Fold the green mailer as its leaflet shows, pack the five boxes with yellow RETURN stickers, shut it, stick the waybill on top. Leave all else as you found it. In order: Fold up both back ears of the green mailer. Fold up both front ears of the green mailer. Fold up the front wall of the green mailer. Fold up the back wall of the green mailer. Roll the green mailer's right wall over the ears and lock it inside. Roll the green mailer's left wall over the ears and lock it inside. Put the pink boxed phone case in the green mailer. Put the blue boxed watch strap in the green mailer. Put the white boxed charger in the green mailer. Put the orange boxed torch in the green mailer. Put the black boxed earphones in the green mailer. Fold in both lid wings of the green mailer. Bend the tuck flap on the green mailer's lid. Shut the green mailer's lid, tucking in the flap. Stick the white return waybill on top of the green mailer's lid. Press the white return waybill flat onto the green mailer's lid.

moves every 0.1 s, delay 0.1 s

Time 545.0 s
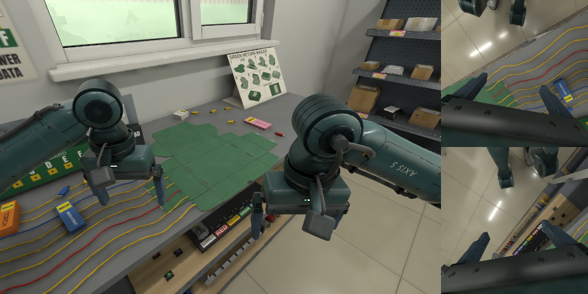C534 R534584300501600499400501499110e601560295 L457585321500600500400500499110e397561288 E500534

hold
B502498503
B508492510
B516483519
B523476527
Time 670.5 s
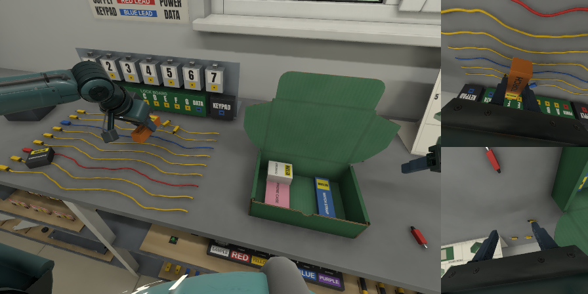C543 R613586319511586549403499523070e637529223 L451591367515586548405500530030e386536291 E515543

L545496469
L546496470499500500500
L546496471499499500500
L546496473
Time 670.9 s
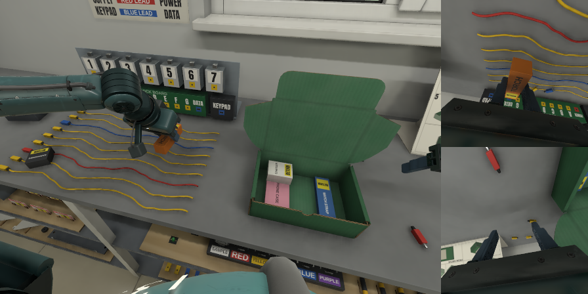C543 R613585319511586549403499523070e637529223 L470589354514587548404500529030e392533299 E515543

L548496473e536490529
L548496475e540488528
L548496476500499500500e544489527
Re499496501 L549496477e550492526
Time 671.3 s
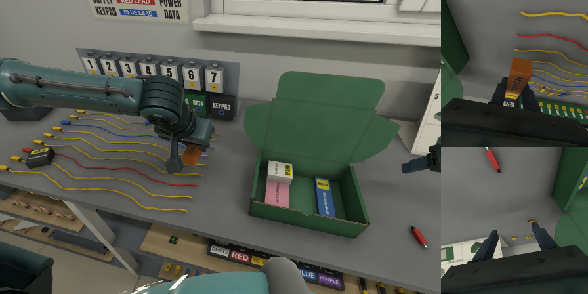C543 R613585319511586549403499523070e637529223 L490587344514587548404500528030e406529311 E515543

L550495478500499500500e553493523
L550495479e556493518
L550495480
L550495482500499499500
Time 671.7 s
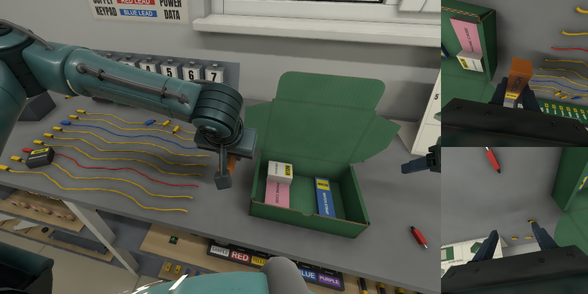C543 R613586318511586549403499523070e637528223 L512586334513587548404500527030e429526320 E515543

L551495483
L553495484500499500500e559495500
L552495486500499500500
L548496487
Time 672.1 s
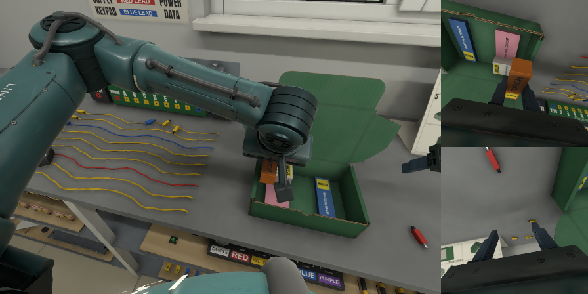C543 R613586319511586549403499523070e636528223 L534584327512587548403500525030e453525323 E515543

L543497489500499499500
L536500491
L528503494
L518507496
